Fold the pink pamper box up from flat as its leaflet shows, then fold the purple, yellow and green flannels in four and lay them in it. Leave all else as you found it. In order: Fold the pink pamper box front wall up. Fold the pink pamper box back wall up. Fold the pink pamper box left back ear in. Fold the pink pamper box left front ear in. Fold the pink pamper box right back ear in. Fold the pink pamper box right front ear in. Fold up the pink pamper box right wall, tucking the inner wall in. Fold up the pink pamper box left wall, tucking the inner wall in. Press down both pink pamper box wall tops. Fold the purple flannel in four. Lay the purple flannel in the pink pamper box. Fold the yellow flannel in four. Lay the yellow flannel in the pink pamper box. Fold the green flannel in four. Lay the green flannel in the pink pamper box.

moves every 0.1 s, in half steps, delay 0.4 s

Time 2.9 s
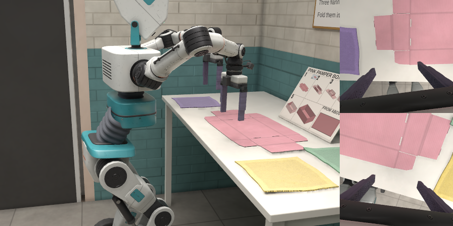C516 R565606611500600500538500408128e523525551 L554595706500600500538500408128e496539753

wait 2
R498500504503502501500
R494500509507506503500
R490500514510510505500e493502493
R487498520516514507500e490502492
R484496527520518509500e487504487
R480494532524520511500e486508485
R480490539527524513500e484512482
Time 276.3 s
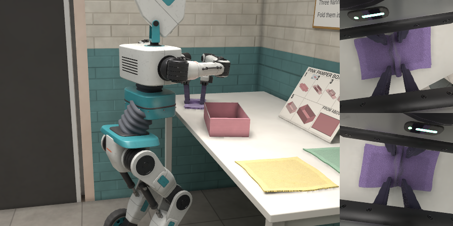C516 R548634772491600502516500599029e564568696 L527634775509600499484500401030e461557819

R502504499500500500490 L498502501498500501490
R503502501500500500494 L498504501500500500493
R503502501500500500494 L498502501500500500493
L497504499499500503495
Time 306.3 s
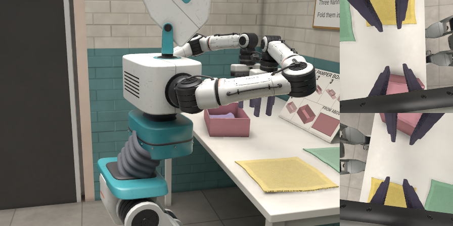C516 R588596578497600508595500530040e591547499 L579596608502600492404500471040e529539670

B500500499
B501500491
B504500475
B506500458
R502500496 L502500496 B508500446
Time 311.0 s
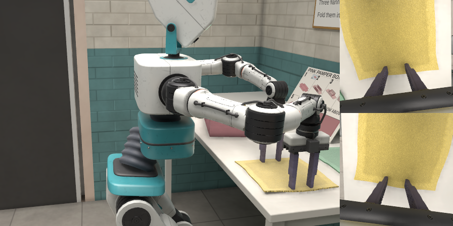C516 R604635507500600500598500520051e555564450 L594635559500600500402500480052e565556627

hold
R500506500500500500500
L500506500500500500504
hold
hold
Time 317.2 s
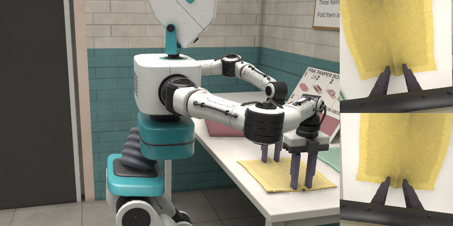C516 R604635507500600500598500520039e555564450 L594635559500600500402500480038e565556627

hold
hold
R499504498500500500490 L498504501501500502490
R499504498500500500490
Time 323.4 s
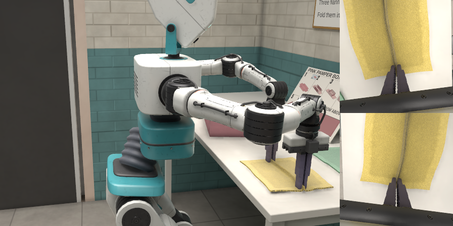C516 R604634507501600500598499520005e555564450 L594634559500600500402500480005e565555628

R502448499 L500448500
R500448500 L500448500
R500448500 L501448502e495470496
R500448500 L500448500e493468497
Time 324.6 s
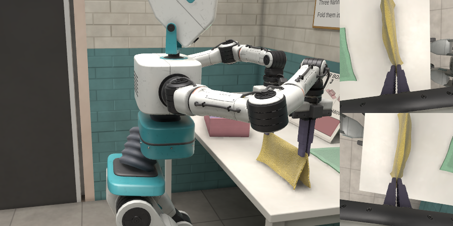C516 R603607509500600500595500530005e558556452 L587607560500600500405500469005e562540632

R473498531500472500500 L429498504500474500500
R474502530500472500500 L431502503500474500500
R477506531501472502500 L437506502501472502500
R481510531501472502500 L445510499499472503500
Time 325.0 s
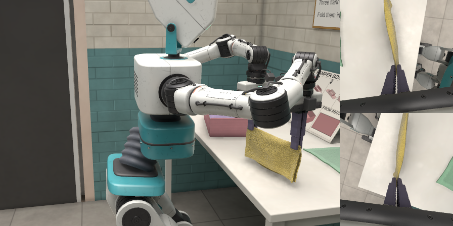C516 R599604514500600500588500547005e559555453 L573604561500600500412500452005e560535635

R487512527500474500500 L452512495499474503500
R495508518500484500500 L472506496501484502500
R499502506500494500500 L492502498
hold
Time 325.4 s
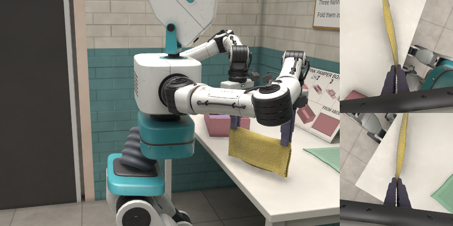C516 R592604522500600500574500567004e562554456 L557604562501600500426501433005e558531636

hold
L500500500
hold
hold
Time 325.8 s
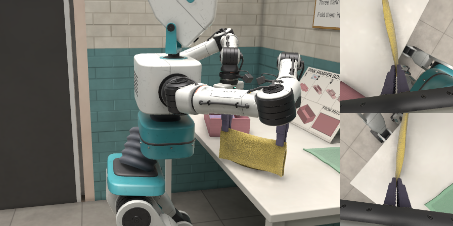C516 R591606525500600500567500574004e563555457 L552606561500600500433500426005e558530635

hold
hold
hold
hold
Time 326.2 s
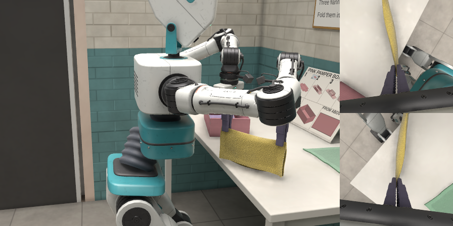C516 R591606525500600500568500574004e563555457 L552606561500600500432500426005e558530635

hold
hold
hold
hold
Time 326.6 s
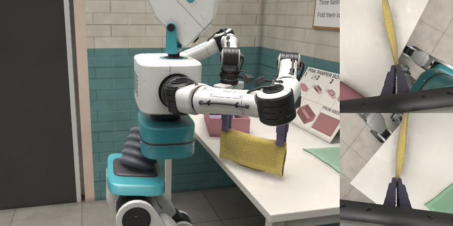C516 R591606525500600500568500574004e563555457 L552606561500600500432500426005e558530635

hold
hold
hold
hold
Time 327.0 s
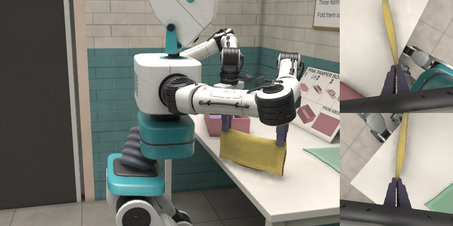C516 R591606525500600500568500574004e563555457 L552606561500600500432500426005e558530635

hold
R501512502494498506500 L501512502493500507500
R506522506487498513500 L506522506484500512500
R514526515482500516500 L514526515484498515500
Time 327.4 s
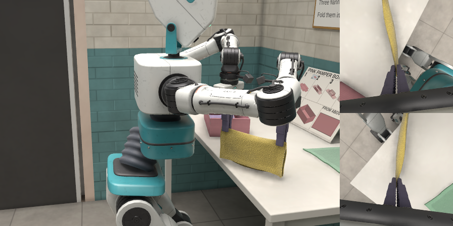C516 R591606525500600500568500574004e563555457 L552606561500600500432500426005e558530635

R517524520481500514500e544488555 L517524520484498515500
R523518526484498512500e539476558 L523518526485500514500
R529514531489498512500e535472563 L529516531487500513500e496536557
R533518534489500512500e535476570 L533518534489500512500
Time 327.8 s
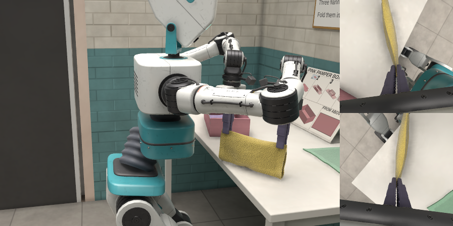C516 R592609526493600493567509574004e567555461 L553609562494600493433491427005e559534640

R534524535488500510500e532480574 L532522536489500512500
R535530537488500507500e529492572 L533530538489500509500
R536532539490500506500e527506573 L536536539491500508500
R539538539493500507500e526516578 L539538539493500507500
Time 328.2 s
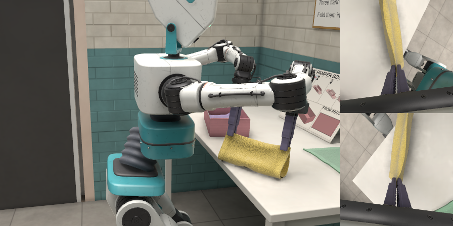C516 R597613532483597482565525572004e576551474 L558613568483597482435475428005e560543653

R540540541493500507500 L541538543493500507500
R541540543493500507500 L540540545493500507500
R543536546492500505500 L540538545493500507500
R543532546 L543532546
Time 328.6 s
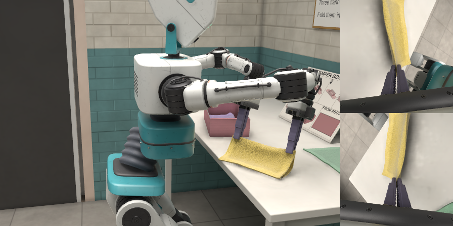C516 R605620541476594474563535569004e582549492 L566620576476594474437465431005e557553664

R541526543 L541524543
R525514525 L525514525
R509504506
hold
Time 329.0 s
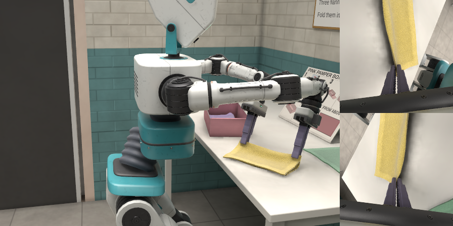C516 R614628551471590469561543567004e586556512 L575628586471591469439458433005e555561670

hold
hold
R500500500
hold
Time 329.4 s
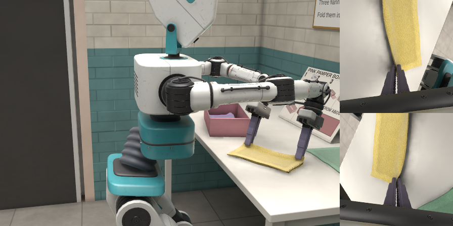C516 R619631555472591469561542567004e585560523 L580631591471591469439458433005e554564672

hold
L498498501
hold
L500500500
hold
R501500502500500500510 L500500500498500501509
R504500502 L502500503
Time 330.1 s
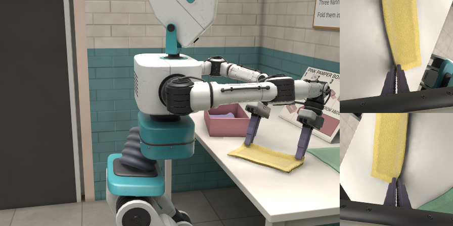C516 R619631555472591469562542567004e586560523 L579631591472591469439458433005e554564672

R505498504498500501524 L504498507500500500523
R503496505 L506496506
R503492505502500499511 L506492506502500499519
R506486506505500497500 L506486506505500497500
R509476506509500492505 L507478507509500492506e501468497
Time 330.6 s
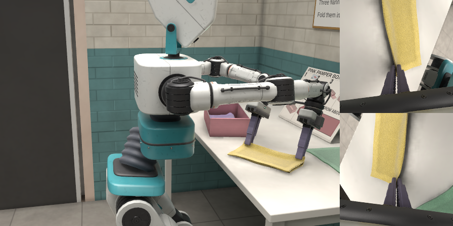C516 R619631556472591469562542567013e585560523 L580631591471591469439457433006e554564672

R508468509513500487500 L507468507513500487500
R505460504516500485506e500462436 L505460504517500482505
R499456498522500482500e497456417 L499456498521500480500
R493458493522500479505 L493460493522500482505
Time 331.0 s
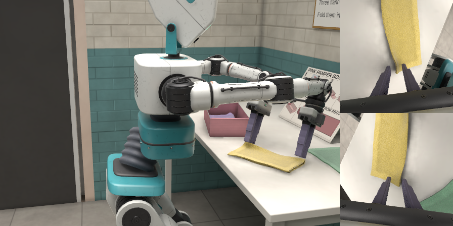C516 R621628557475593472563538568040e585558523 L581628593474593472438462432040e554560672

R487466487522500482500 L487468487522500482500
R478478481520508483500 L491478486519508481500
R466488476518520484500 L502488492515520483500
R459496476512528490500 L512494497510528486500
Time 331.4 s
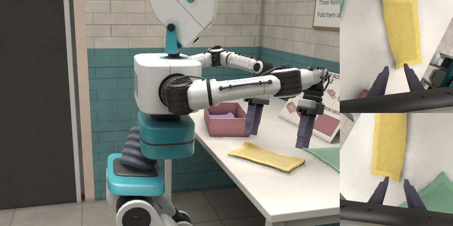C516 R621620558486598484566521572051e585551511 L581619593486598484434479428050e554552670

R463496483506530499500 L519496500503532493500
R469496489501530502503 L523496502499532498503
R470496490501532502500 L524496504499530498500
R469498491501532502500e487488480 L524496501499530498500
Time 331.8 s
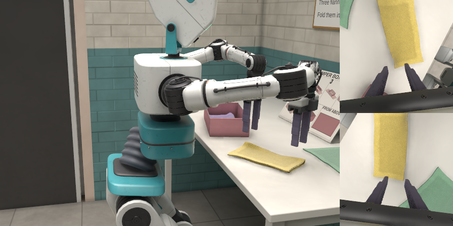C516 R614615552500600500577500564051e580548485 L581615591500600499424499435050e556543662

R468496494502530503500 L522496498497532499500
R469496496502530503500 L521498496497532499500
R472498496501532502500 L523498495499530498500
R471500499501532502500 L522500493500530500500
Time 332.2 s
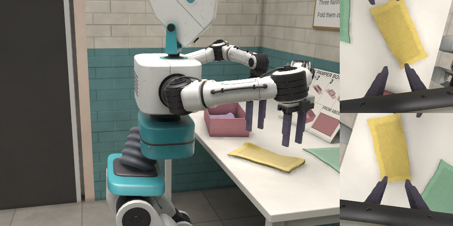C516 R608614550500600502589499546054e578547481 L586614592501600498412500453053e556544662

R472502501501530502500 L521502492498530501500e506502487
R473502503503530501503 L520502490497532499503
R474502504503530501500 L519500488499532498500
R475502506501530502500 L518502487499530498500
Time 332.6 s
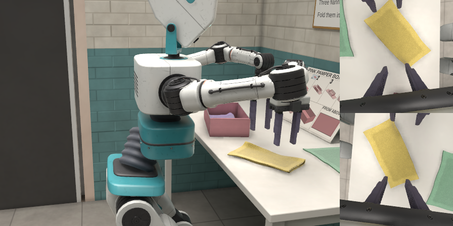C516 R601614549500600503597500524054e576545477 L591614591501600497403500476053e557546661

R476502508501532502500 L516502485497530499500
R476502508502532499500 L515502486497530499500
R478502507502530499500 L514502484497532499500
R481504507503530501500e497492499 L513502483498532501500
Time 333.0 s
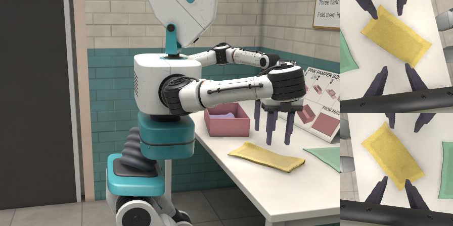C516 R596614550500600505600500500054e574545474 L595614588500600496400500500053e559547658

R483504511503530501500e499488506 L513504483500530500500
R484504512502532499503 L510506482499530498503
R484506512500532500500 L509506480497530499500
R485504514503530501500 L507506481498530501500
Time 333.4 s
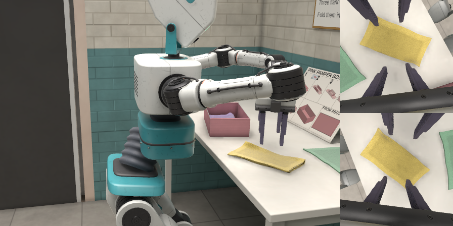C516 R590615552502600506596500473057e574544474 L599615585498600494404499527056e561550653

R487504513503530501500 L506504480498532501500
R489506512502530499500 L503504479498532501500e503500479
R491506513502530499500 L502506480498530501500
R494504509502524499500 L502504485499522498500
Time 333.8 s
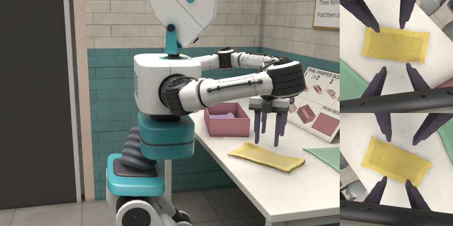C516 R587616554504600506589500454059e574542475 L601616581496600494411500546059e562552649

R496502505500512500500 L502502492499510498500
R498500501
L501500502500500500500
hold
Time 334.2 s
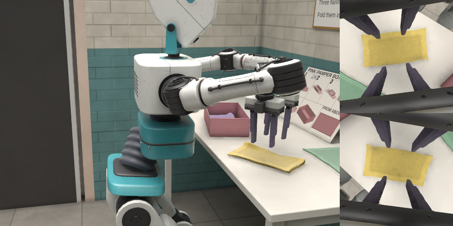C516 R584617557506600507575500433060e575541478 L601617576494600494425500567059e564553643

L500500500
R501512502 L496512498
R502536503 L492536491500502500500
R500552504500502500500 L491552489
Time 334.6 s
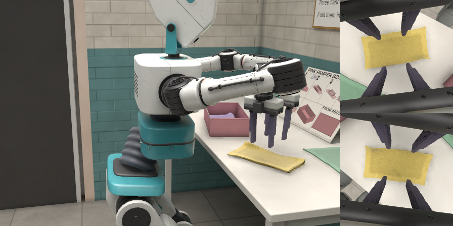C516 R584617557506600506574500432060e575541478 L602617576494600494426500568059e564553643

R500556504e510518512 L488556489
R500548504 L490550492
R501538502 L495538496
R502528499 L499528498
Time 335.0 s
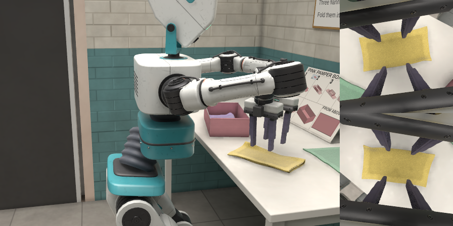C516 R585624558506600506573500432060e577544479 L600624575494600494427500568059e564556643

R500520500 L500520500
R500512500 L500512500
R500506500 L500506500
R500506500
